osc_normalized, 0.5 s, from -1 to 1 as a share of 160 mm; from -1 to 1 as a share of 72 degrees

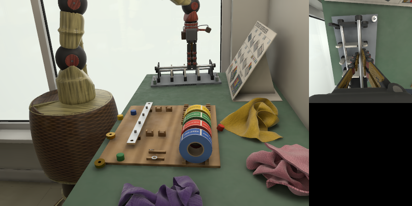R 504 311 86, -1 1 -100, 18 -98 -1, 11. Camera 690 -1101 450, -25 90 -36, 97 24 -7

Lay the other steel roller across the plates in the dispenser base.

[0.001, -0.001, -0.154, 0.000, 0.000, 0.000, 1.00]
